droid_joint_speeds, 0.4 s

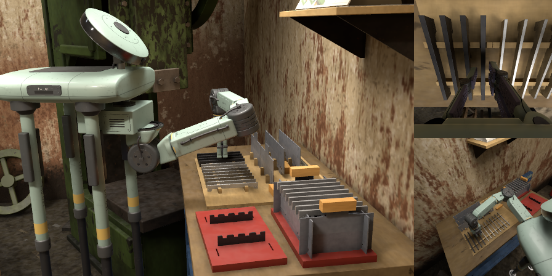R joints -5 108 -80 113 -70 92 101, 418 393 74, 1 0 -100, 32 -95 0, 24. Torso joints 611. Base. Camera 775 -1408 630, -22 94 -26, 98 22 -3

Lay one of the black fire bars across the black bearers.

[0.00, -0.04, -0.07, 0.03, -0.07, -0.06, 0.01, 0.80, 0.000, 0.000, 0.000, 0.000]
